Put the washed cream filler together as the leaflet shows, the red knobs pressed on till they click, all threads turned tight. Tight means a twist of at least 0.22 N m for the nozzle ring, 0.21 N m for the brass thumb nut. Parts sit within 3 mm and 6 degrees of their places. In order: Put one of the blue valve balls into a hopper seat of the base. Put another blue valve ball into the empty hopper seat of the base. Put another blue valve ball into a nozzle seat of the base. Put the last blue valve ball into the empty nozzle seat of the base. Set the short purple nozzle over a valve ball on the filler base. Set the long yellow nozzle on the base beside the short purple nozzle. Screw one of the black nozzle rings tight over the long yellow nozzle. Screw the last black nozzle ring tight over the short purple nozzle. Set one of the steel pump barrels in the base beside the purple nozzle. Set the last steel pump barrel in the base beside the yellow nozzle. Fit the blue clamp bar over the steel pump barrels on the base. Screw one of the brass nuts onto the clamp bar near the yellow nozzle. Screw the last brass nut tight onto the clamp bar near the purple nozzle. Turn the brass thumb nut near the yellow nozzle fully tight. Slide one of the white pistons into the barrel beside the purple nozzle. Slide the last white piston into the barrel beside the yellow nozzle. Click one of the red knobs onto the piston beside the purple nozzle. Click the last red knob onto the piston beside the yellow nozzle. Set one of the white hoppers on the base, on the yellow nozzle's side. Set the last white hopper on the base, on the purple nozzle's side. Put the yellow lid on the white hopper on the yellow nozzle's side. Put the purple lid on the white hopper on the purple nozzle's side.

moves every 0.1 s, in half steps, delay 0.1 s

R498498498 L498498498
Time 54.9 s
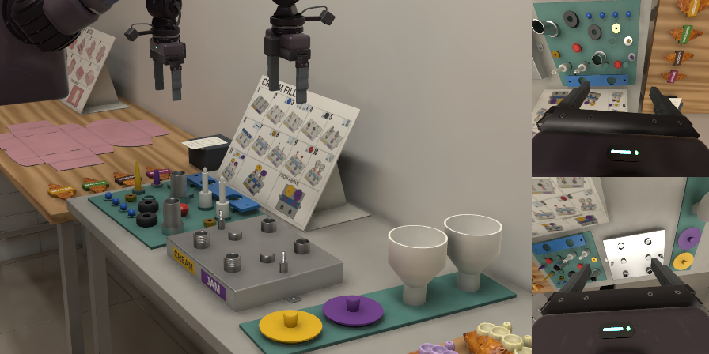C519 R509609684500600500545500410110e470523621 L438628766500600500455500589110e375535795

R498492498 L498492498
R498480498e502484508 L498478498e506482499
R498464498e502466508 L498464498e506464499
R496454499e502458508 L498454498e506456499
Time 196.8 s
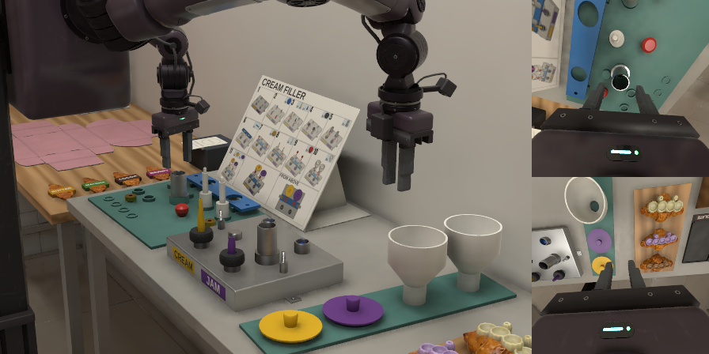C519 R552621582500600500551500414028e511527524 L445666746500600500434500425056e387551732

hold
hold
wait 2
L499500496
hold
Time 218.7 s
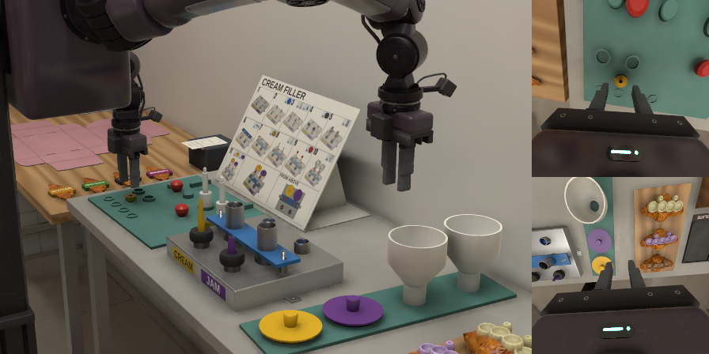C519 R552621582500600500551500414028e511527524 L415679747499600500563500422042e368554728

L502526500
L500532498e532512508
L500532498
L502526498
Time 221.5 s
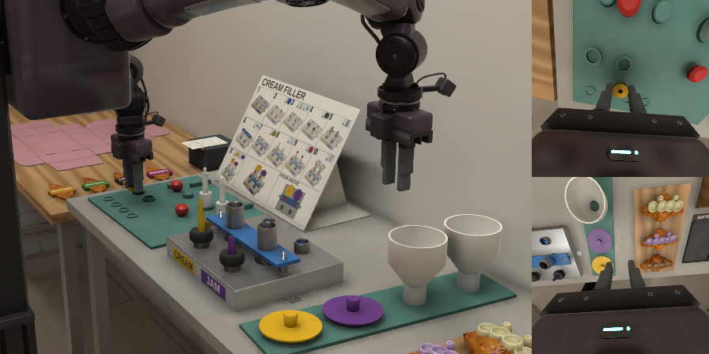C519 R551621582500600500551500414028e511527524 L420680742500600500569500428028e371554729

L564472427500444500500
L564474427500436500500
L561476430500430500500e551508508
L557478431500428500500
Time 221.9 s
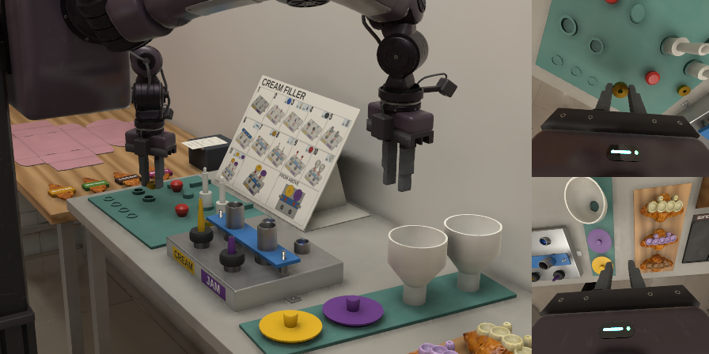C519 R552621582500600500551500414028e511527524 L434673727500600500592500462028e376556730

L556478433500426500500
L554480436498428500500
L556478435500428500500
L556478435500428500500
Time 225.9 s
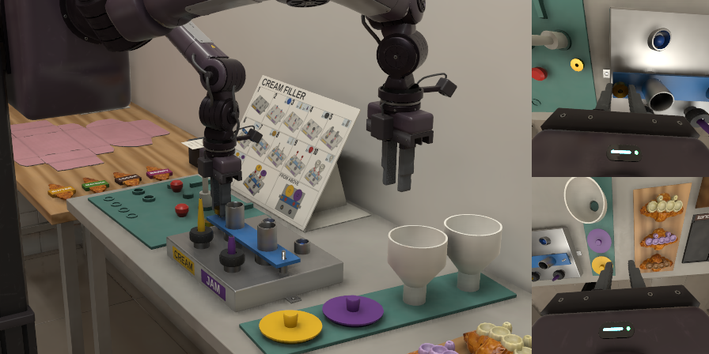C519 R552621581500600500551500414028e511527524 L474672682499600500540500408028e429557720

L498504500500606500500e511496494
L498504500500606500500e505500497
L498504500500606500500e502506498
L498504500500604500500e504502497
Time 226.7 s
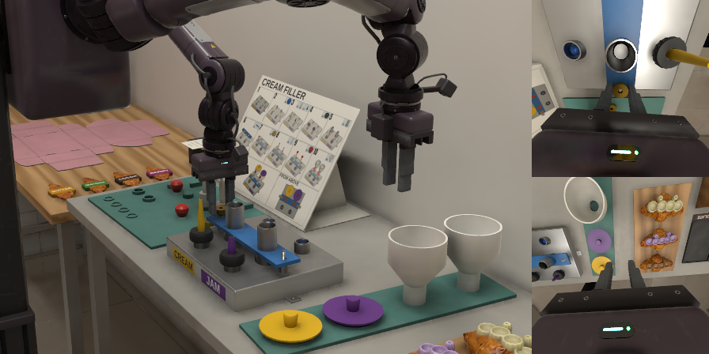C519 R552621581500600500551500414028e511527524 L474672682500600501407500463028e431555719

L498504500500598500500
L498504500500560500500
L498504500500520500500
hold
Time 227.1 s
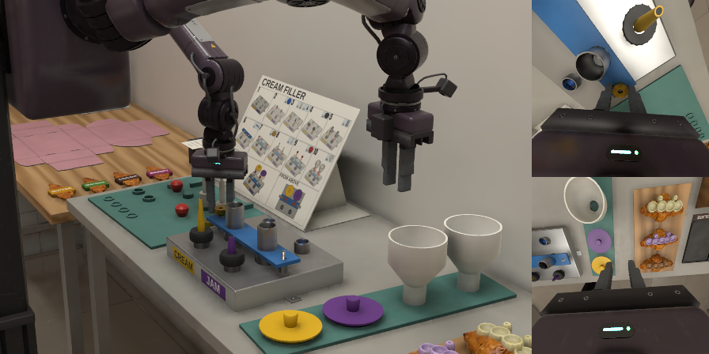C519 R552621581500600500551500414028e511527524 L474672682500600501402500519028e433552719

hold
L498504500500502500510
L498504500500502500509
hold
hold
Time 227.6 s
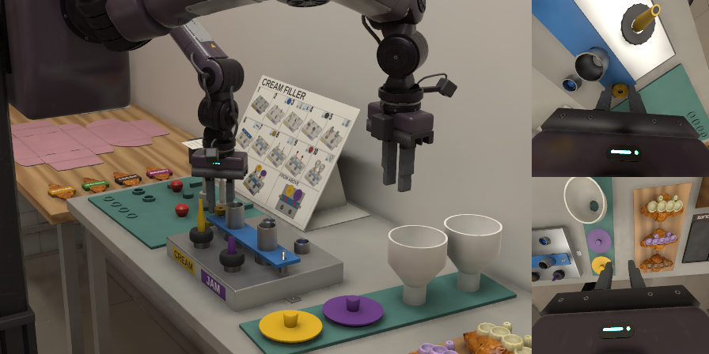C519 R552621581500600500551500414028e511527524 L474672682500600501402500520028e433552719

hold
hold
L496498499500474498500
L496498499500432498500
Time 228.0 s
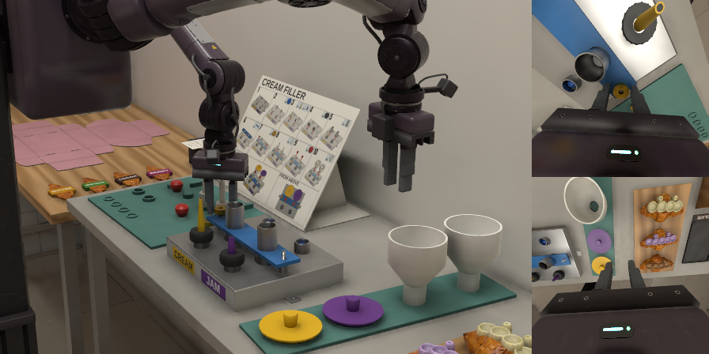C519 R552622581500600500551500414028e511527524 L475672682500600501402500520037e433553718

L496498501500404500500
L496498503500394500500
L496500503500394500500
L498500500500396500500
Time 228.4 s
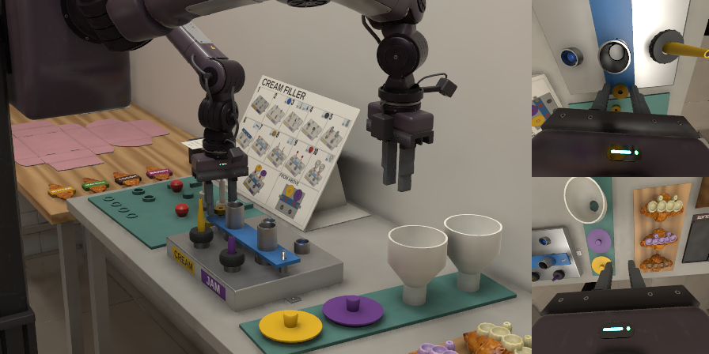C519 R552621581500600500551500414028e511527524 L474672681500600501410500456037e429558720

L498498500500394500500
L496498499500394500500
L496500501500394500500
L498500500500394500500e490520500
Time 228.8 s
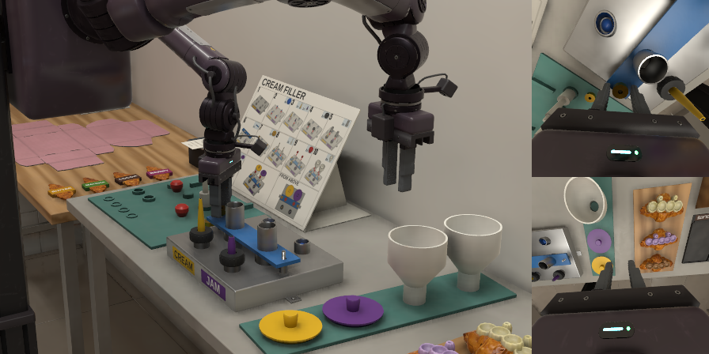C519 R552621581500600500551500414028e511527524 L474672681499600500470500405037e425564721

L498500500500394500500
L498500500502394500500
L496500501502396500500
L496498499500396500500
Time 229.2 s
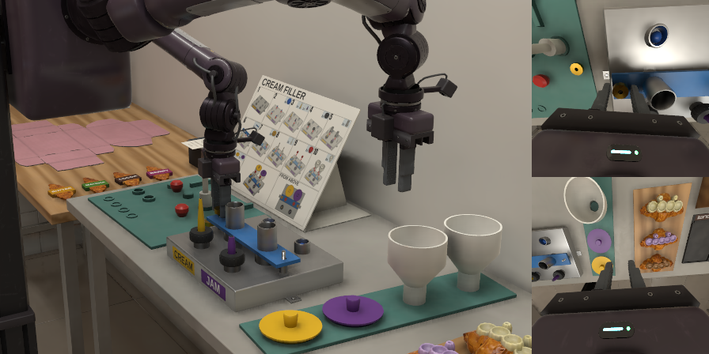C519 R552621581500600500551500414028e511527524 L474672682499600500550500413037e422569721

L498498498500394500500
L498500500500394500500e493518495
L498500500500394500500
L498498500500394500500
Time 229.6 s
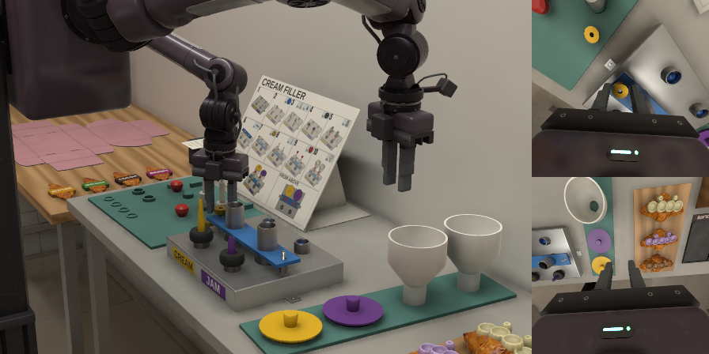C519 R552621581500600500551500414028e511527524 L474672681499600499597501476037e419574721

L496500501500394500500
L496500501500394500500
L498500500500394500500e493516495
L498498500500394500500
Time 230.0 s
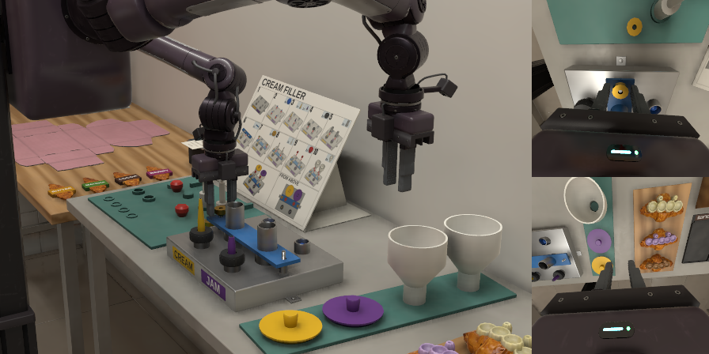C519 R552621581500600500551500414028e511527524 L474672681500600499584501555037e415579720

L498498500502394500500
L498500498500394500500e497510495
L498500500500420500463e506494501
L496498501500462500500
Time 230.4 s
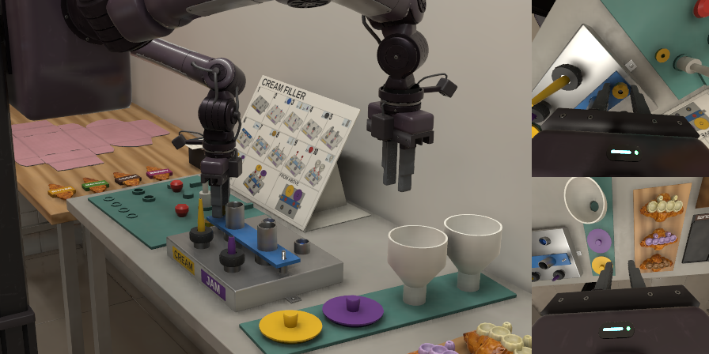C519 R552621581500600500551500414028e511527524 L474672681500600499517501599037e414582719

hold
hold
L498500500
hold
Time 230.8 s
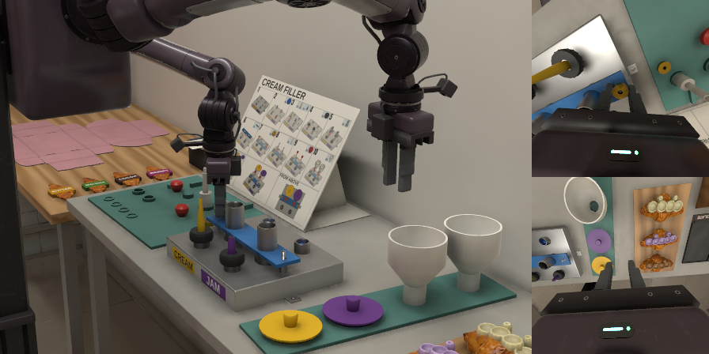C519 R552621581500600500551500414028e511527524 L474672681500600499500501600028e414581719

L498500500500526500500
L498500500500572500500
L498500500500602500500
L498500500500608500500e517478505
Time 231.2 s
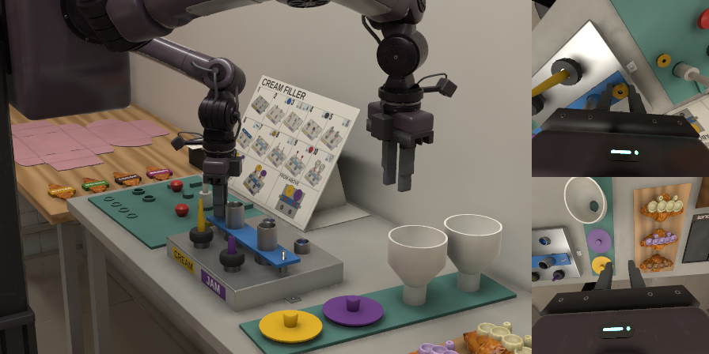C519 R552621581500600500551500414028e511527524 L474672681500600499526501597027e415580719

L498500498500610500500
L498500498500610500500
L498500498500612500500
L498500498500612500500e519476502
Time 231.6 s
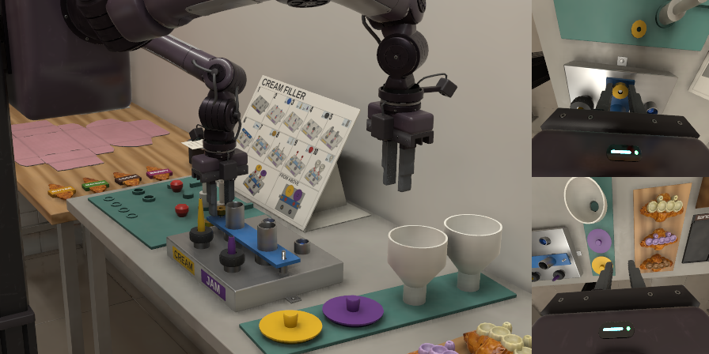C519 R552621581500600500551500414028e511527524 L474672682500600500589501545027e418575720

L498500498500610500500
L498500498498610500500
L498500498498612500500
L498500498500612500500e520474500
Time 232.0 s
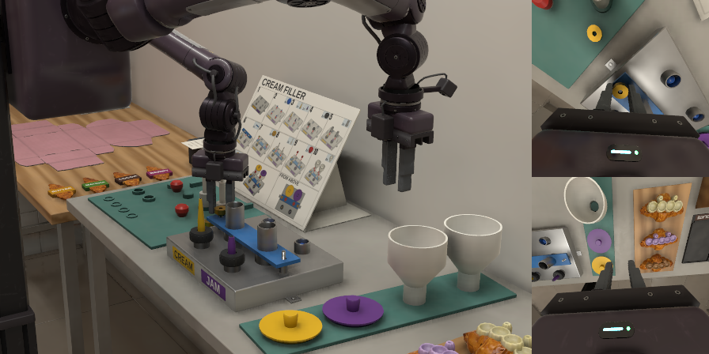C519 R552621581500600500551500414028e511527524 L474672682499600500593501462027e421570721

L496500499500610500500
L496500499500610500500
L496500499500610500500
L496500499500610500500
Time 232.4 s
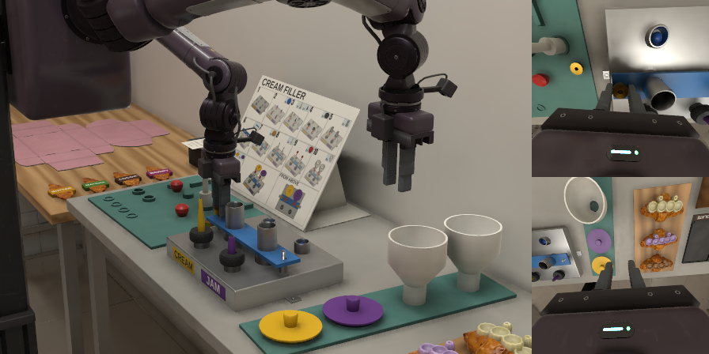C519 R552621581500600500551500414028e511527524 L474672682499600500532501405027e425565721

L496500501500610500500e522470496
L498500500500610500500
L498500500500612500500
L498500500500612500500
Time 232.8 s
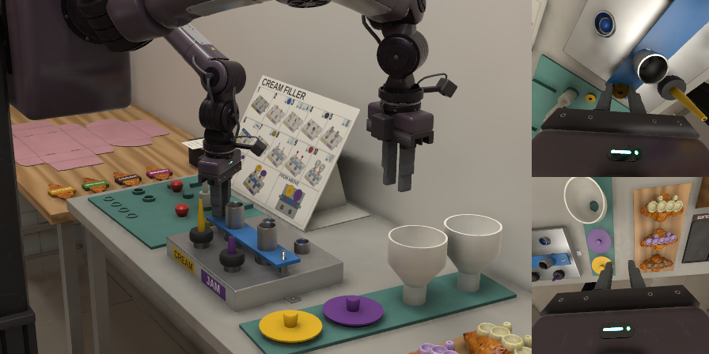C519 R552621581500600500551500414028e511527524 L474672682500600501450501414027e429559720

L498500500500610500500e509490496
L498500500500610500500
L498500500500610500500
L498500500500610500500
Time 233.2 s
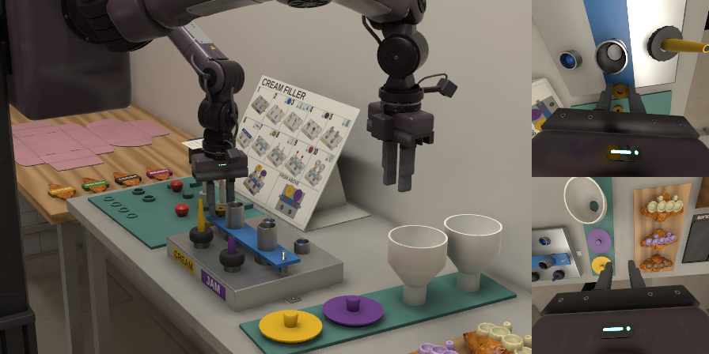C519 R552621581500600500551500414028e511527524 L474672681501600501402501481027e431555719

L498500500500586500500
L498500500500540500500
hold
hold
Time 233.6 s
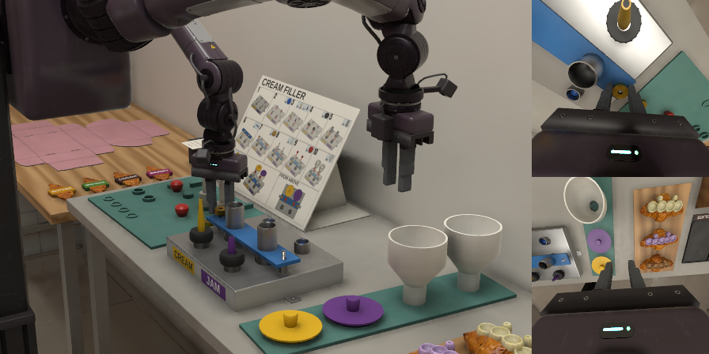C519 R552621581500600500551500414028e511527524 L474672682501600500408501540027e434550718

L498500500500500500510
hold
hold
hold
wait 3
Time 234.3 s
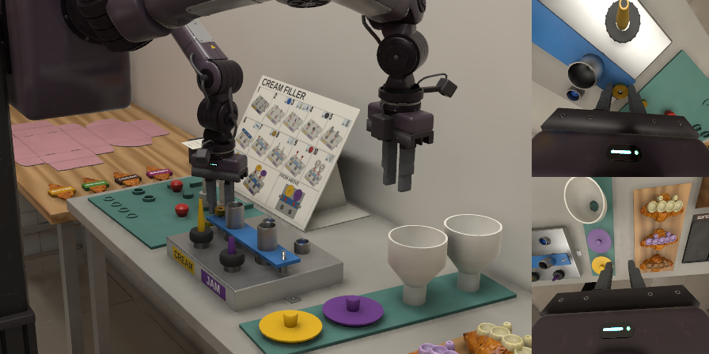C519 R552621581500600500551500414028e511527524 L474672682501600500409501541027e435550718

hold
L496498501500492500500
L496498501500452500500
L496500501500412500500
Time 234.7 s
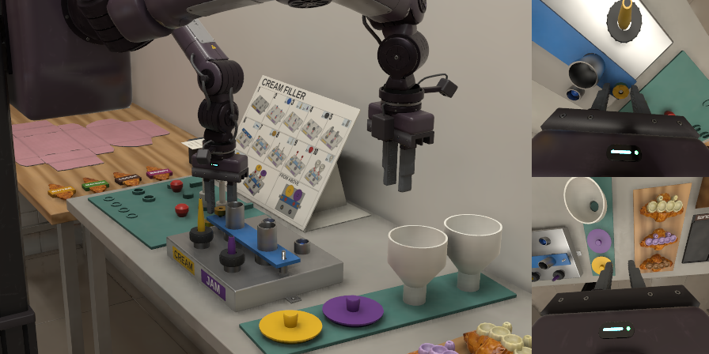C519 R552621581500600500551500414028e511527524 L475672682501600500408500538037e434551718

L496500501500394500500
L498498500500390500500
L498498500500390500500
L496500501500392500500
